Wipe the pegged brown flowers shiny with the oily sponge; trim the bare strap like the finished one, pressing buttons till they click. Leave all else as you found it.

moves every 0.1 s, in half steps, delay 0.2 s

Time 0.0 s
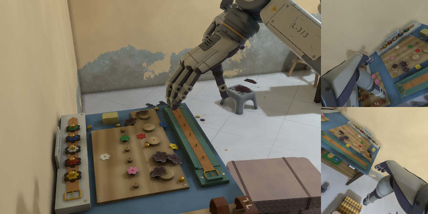C529 R551588505500600500403500477096t515488623i521606624m504606625r487607622l472604602e637515560 L519579401500600500597500523096t515512623i521394624m504394625r487393622l472396602e588561343

hold
Rm500498500
Ri498500500m500481499r500489501l500498501
Ri496500500m500456485r500458494l502476507
Ri495500500m502444462r502436467l506446496
Ri496500500m502457456r503447447l507438468
Rm502480467r502475452l504460454
Rl502486464
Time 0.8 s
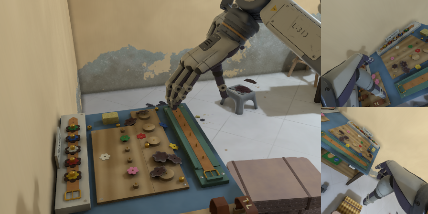C529 R551588505500600500403500477074t515488623i516605624m505549593r489544593l477552599e637515560 L519579401500600500597500523096t515512623i521394624m504394625r487393622l472396602e588561343

Rm500498493r500500493l501500485
Rm500500495r500500498l501500497
R500496500l501500498 L500496500
R500484500r500500499e500484500 L500484500e500484500
R500470500l500500498e500468500 L500470500e500468500
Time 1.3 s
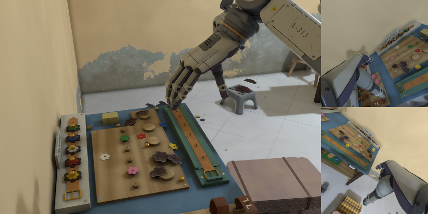C529 R551588505500600500403500477072t515488623i515605624m506543575r490540567l479538563e637515560 L519579401500600500597500523096t515512623i521394624m504394625r487393622l472396602e588561343

R500456500l500500498e500458500 L500456500e500456500
R502446500e504458501 L500446500e500452502
R500444500e504456501 L500444500e500450502
R500452500l500501499e500456500 L502452500e500454500
R500458500e498456500 L500458500e500458500
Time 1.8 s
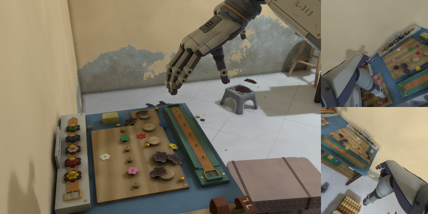C529 R551577505500600500403500477072t515488623i515605624m506544574r490540566l479538561e638508560 L518569401500600500597500523096t515512623i521394624m504394625r487393622l472396602e587553343

R500456500e500456500 L500456500e500456500
R500458500e500456500 L500458500e500456500
R500458500e500456500 L500458500e500456500
R500458500e498456500 L500458500e500458500
R500458500e500456500 L500458500e500456500
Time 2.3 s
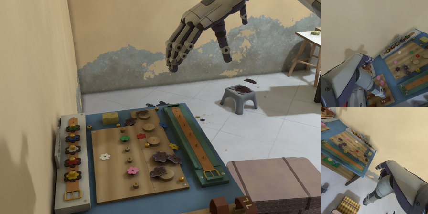C529 R551565505500600500403500477072t515488623i515605624m506544574r490540566l478539560e638495560 L519557401500600500597500523096t515512623i521394624m504394625r487393622l472396602e587539343

R500464500e498456500 L500464500e500460498
R500476500e496462499 L500476500e500470498
hold
hold
hold
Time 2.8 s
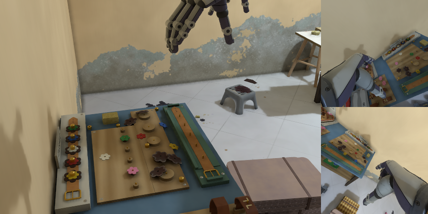C529 R551558505500600500403500477072t515488623i515605624m506544574r490540566l478539560e637486560 L519549401500600500597500523096t515512623i521394624m504394625r487393622l472396602e588531343

hold
hold
hold
B506500498
B519500494
B535500489
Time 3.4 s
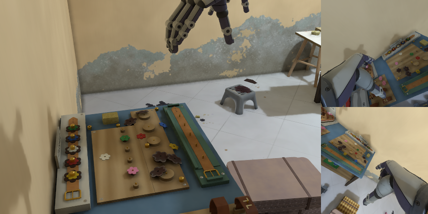C529 R551558505500600500403500477072t515488623i515605624m506544574r490540566l478539560e637485560 L519549401500600500597500523096t515512623i521394624m504394625r487393622l472396602e587531343

B547500486
B554501483
B556502483
B553502484
B544502486
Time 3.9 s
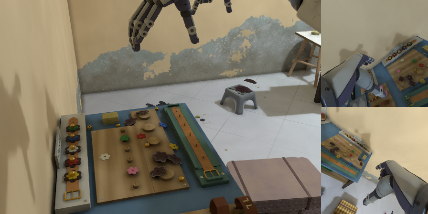C529 R535558505500600500402500481072t515488623i515605624m506544574r490540566l478539560e623485557 L498550403500600500598500519096t515512623i521394624m504394625r487393622l472396602e565531342

B531502490
B515502495
hold
hold
hold
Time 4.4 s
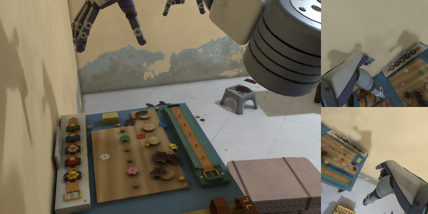C529 R516558505501600500401501486072t515488623i515605624m506544574r490540566l478539560e608485553 L475550405501600500599499514096t515512623i521394624m504394625r487393622l472396602e540531341

hold
hold
hold
hold
hold
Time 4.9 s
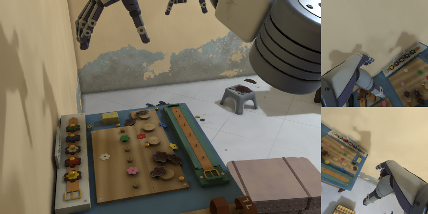C529 R518558505500600500401500486072t515488623i515605624m506544574r490540566l478539560e609485553 L477549405500600500599500514096t515512623i521394624m504394625r487393622l472396602e540531341

hold
hold
hold
Re498516514
Re493542531
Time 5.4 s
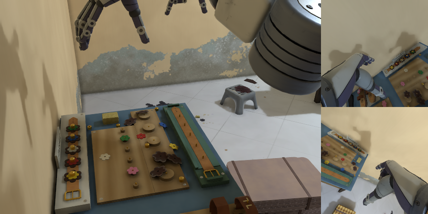C529 R518558505500600500401500486072t515488623i515605624m506544574r490540566l478539560e609485553 L477549405500600500599500514096t515512623i521394624m504394625r487393622l472396602e540531341

Re487562544
Re484570546
Re481572541
Re478574537
R500498498t500506502i500488502e479568531
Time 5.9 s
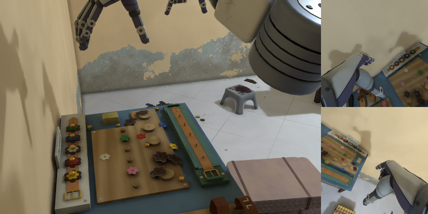C529 R518558505500600500401500486072t515488623i515605624m506544574r490540566l478539560e607496561 L477549405500600500599500514096t515512623i521394624m504394625r487393622l472396602e540531341

R500490500t500512501i500483499e485540518
R498486500i500485497
R489500494498496500500t500511499i500488488
R478524486494492497500t500509495i501488484
R466552482492488497500t500511489
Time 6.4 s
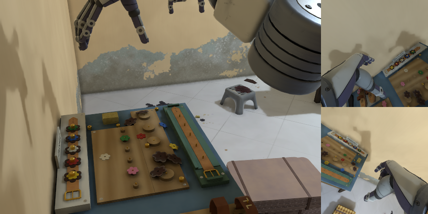C529 R518556505500600500401500485052t515499624i516588623m506544574r490540566l478539560e602509567 L477549405500600500599500514096t515512623i521394624m504394625r487393622l472396602e540531341

R461574481490484496500t500512484i500497493
R457592479488482496500t500507489i500500498
R455598476488482496500t500504492
R455598476488482498500t499501501i500497499r500500499
R457594479488484498500t500499500i500499500e453680490
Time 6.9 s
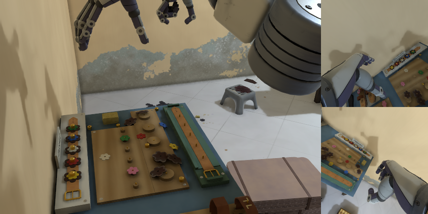C529 R510570501503600493403501475031t516514610i516578608m506544574r490540566l478539560e591521570 L477549405500600500599500514096t515512623i521394624m504394625r487393622l472396602e540531341

R455596476488482498500t500503499i500497499
R454600474488482498500t501508497i501495499m500500497r500501498l501500498
R454602472488482500500t501502498i500501501m501500500r500500501l501500500
R454602474486482500500m500500501r500500501
R454602474486480500500i499504501
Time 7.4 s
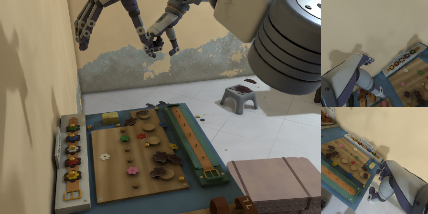C529 R498598494508598482409500458024t516519607i517573606m506544573r490540565l479539559e578565565 L477549405500600500599500514096t515512623i521394624m504394625r487393622l472396602e540531341

R453604476486480500500
R457594477488484500500
R465582480490486500500
R472564485491490503500
R479550490493492503500
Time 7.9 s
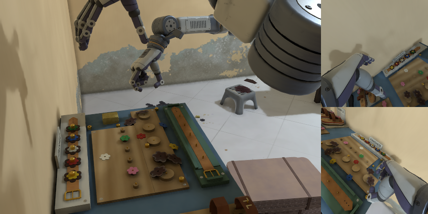C529 R487620488513595473416496445028t516517607i516577608m506544574r490540566l479539560e572581555 L477549405500600500599500514096t515512623i521394624m504394625r487393622l472396602e540531341

R489534494496494501500
R494522497
R498512500
R498506500500500500500
R500502500
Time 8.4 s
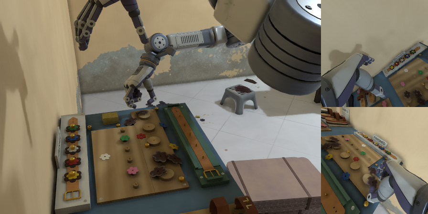C529 R483633485514594469421492440028t516517607i516577608m506544574r490540566l479539560e569589548 L477549405500600500599500514096t515512623i521394624m504394625r487393622l472396602e540531341

hold
hold
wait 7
R500508498
R501514496
R503518496
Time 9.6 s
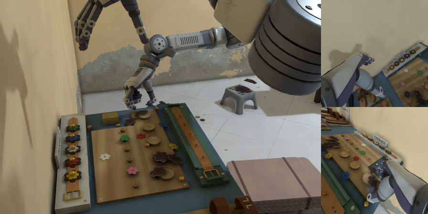C529 R483633485514594469421492440028t516517607i516577608m506544574r490540566l479539560e569589548 L477549405500600500599500514096t515512623i521394624m504394625r487393622l472396602e540531341

R502516498
R500514500
R500510500
R500506500
hold
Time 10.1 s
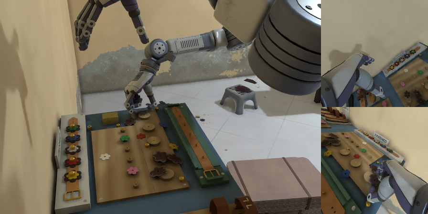C529 R483637485514594469421492440028t516517607i516577608m506544574r490540566l479539560e569590547 L477549405500600500599500514096t515512623i521394624m504394625r487393622l472396602e540531341

hold
hold
Rt500506499i500495500
hold
Ri501495500
Rt500500499i500499499
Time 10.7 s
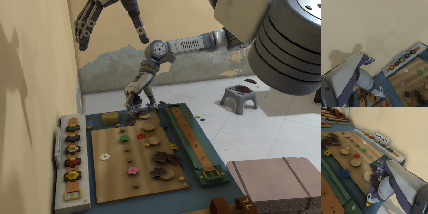C529 R483637485514594469421492440027t516518607i516576608m506544574r490540566l479539560e569591547 L477549405500600500599500514096t515512623i521394624m504394625r487393622l472396602e540531341

Rt500503499i501496498m500500497r500500498l500500498
Rr500500497
Rm500500497l500500497
Rm500500497r500500497
Rm500500497r500500497l501500498
